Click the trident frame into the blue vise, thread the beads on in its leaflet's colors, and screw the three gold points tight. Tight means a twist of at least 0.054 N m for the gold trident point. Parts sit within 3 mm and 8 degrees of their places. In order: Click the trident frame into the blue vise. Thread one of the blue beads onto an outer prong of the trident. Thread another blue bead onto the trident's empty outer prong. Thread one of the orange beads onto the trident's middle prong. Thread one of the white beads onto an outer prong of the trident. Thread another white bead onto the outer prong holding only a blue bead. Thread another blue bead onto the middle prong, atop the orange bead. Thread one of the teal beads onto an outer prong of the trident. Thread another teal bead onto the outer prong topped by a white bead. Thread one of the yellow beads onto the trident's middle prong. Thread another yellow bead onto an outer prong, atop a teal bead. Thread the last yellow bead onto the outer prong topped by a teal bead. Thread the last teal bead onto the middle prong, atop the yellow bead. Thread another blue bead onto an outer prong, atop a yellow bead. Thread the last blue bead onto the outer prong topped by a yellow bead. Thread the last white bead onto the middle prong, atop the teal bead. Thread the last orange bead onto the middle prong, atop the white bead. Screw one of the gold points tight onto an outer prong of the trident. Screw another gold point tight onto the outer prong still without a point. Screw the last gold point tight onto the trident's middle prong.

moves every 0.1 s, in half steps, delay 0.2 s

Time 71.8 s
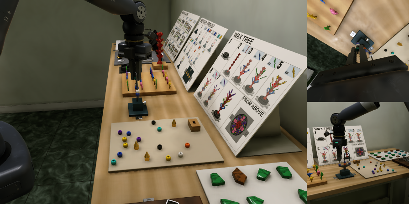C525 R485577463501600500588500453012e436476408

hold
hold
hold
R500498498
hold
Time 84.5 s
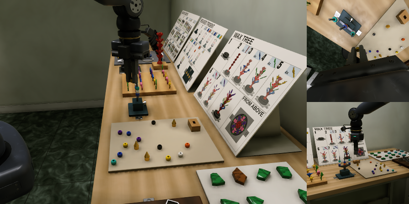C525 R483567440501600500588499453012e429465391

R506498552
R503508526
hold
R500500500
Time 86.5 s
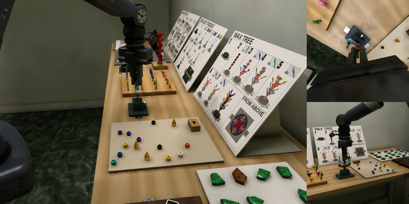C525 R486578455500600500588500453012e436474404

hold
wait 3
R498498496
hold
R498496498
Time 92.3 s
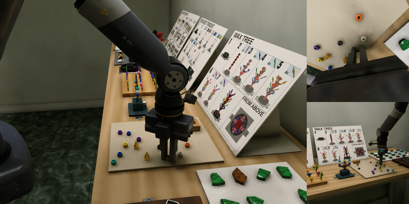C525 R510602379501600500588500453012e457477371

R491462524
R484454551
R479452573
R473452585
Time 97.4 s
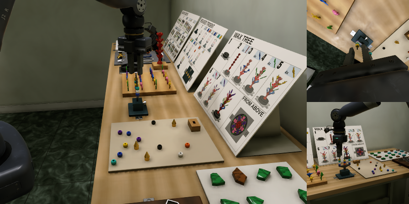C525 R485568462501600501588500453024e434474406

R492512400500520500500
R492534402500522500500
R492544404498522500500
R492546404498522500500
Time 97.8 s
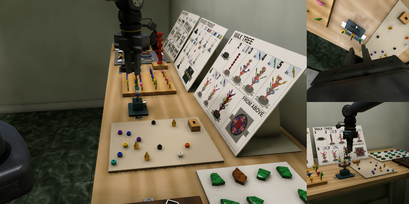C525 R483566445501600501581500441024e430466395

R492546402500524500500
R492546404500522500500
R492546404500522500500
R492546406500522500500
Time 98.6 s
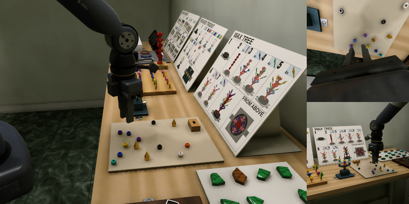C525 R481587403501600501556501417024e432463381

R497534472
R498526490
R500514500
R500504500
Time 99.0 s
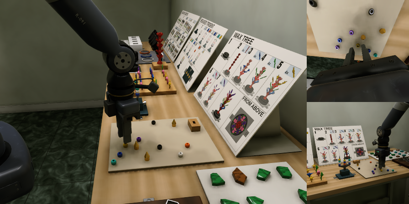C525 R480596394501600501550501414024e438465378

hold
hold
R498508500500502500500
R498518500
R500520500
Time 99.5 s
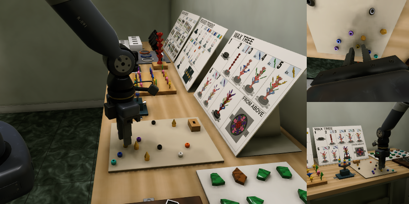C525 R480597394501600501550500414024e440466379

R500518500
R500510500
hold
hold
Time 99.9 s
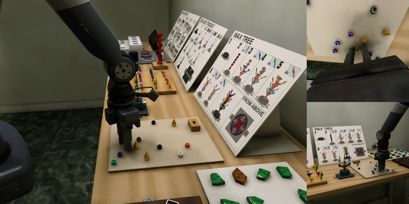C525 R480601394501600501550500413024e443468380

R500500498500500500476
hold
hold
hold
hold
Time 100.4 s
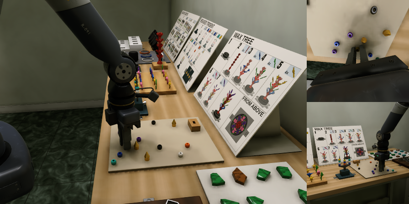C525 R480602394501600501550500413013e443469380

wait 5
R498500500
hold
hold
R500500500
hold
R500498500
R500488500
R500476504500498500500
R501462522500492500500
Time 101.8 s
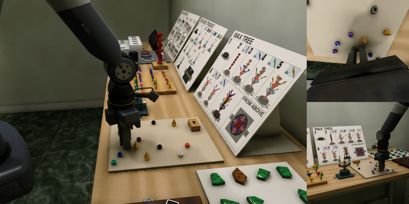C525 R480602394501600501550500413012e443468380

R504452544500486500500
R508448564500480500500
R511446576500476500500
R511446584500474500500
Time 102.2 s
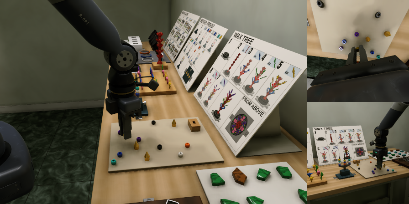C525 R481594399501600501555500416012e437465380

R509448584500474500500
R509448584500474500500
R511446584502474500500
R511448582502474500500
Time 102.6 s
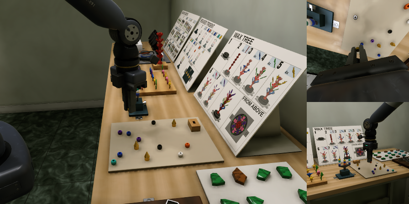C525 R483582417501600500569499428012e432464385

R511450582500474500500
R509458578500476500500
R509470570500480500500
R506490546502488500500
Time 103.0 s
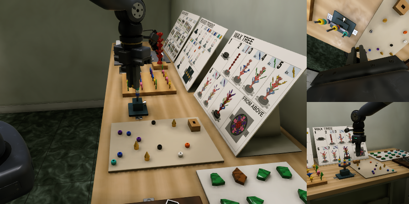C525 R485571436501600500582499443012e431465391

R503504522502494500500
R500506506
R500502500500498500500
hold
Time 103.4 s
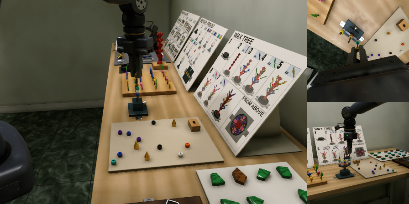C525 R486568447501600500588499452012e432468396

hold
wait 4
R500498496
hold
hold
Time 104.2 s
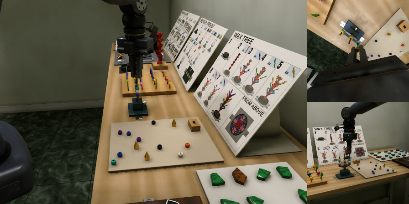C525 R486568447501600500588499453012e432468397

hold
R500504500
R500512500
R498522500
R498530498
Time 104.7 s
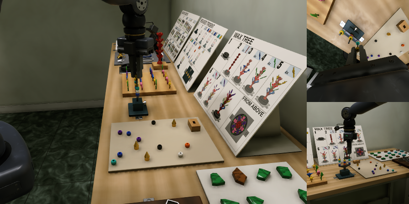C525 R486568447501600500588499453012e432468397

R500532498
R500528498502500500512
R500516498
R498504498
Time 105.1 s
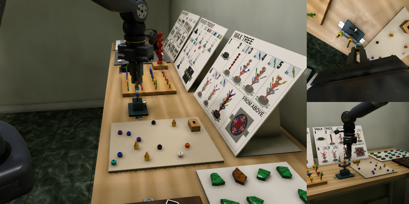C525 R486574447501600500588499453012e434470399

hold
hold
R500498498
hold
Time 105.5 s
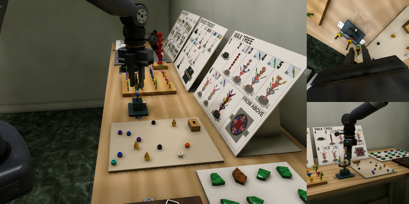C525 R486577447501600501588500453024e435471399

hold
R500486498
R500474496
R495464482
R493462464
R488484436
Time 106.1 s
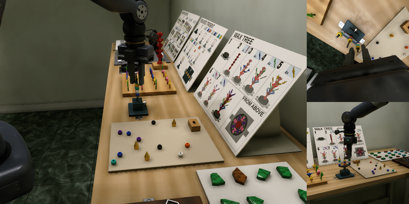C525 R486573447501600501588500453024e434470398

R485514413
R484528403
R482530403
R480532405
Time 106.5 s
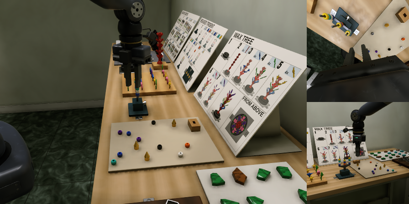C525 R484572432501600501588500453024e430465390

R482532403
R482534403
R482534403
R482532405
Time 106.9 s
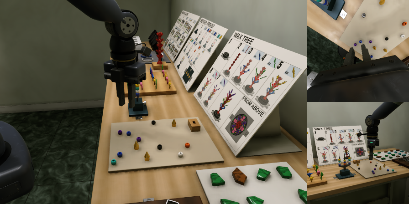C525 R480580411501600501588500453024e428461382

R482532405
R482532407
R485532413
R487532430
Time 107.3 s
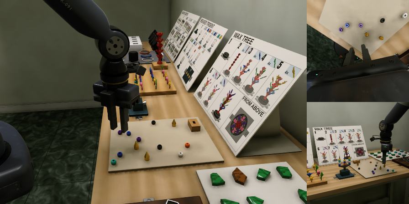C525 R477587389501600501588500453024e429460374

R490532450
R495530474
R500526490
R500514498
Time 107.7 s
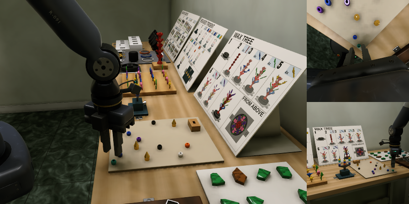C525 R474594376501600501588500453024e433461369

hold
hold
R500500500
R500502500
R500508500
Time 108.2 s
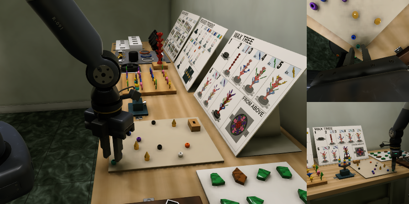C525 R474597375501600500588499453024e437463369

R500516502
R500520500
R500518500
R498510500
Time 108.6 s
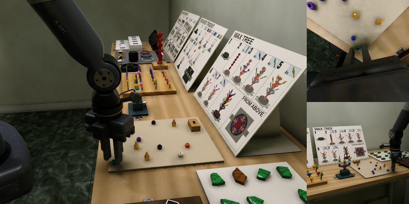C525 R474600376501600500588499453024e439464370

hold
hold
R500500498500500500476
hold
hold
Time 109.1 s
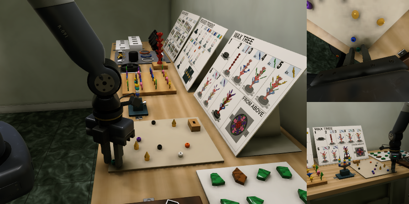C525 R474602376501600500588499453024e441466370

hold
hold
hold
hold
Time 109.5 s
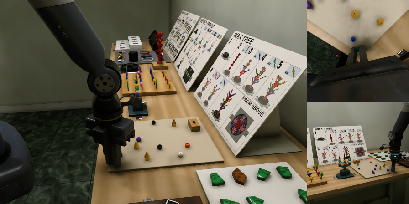C525 R474602376501600500588499453012e441466370

hold
R500500502
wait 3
R500488500
R500474506
R503462526
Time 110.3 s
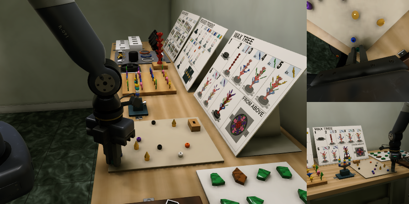C525 R474602376501600500588499453012e441466370

R508458552
R511456574
R511458588
R514458592
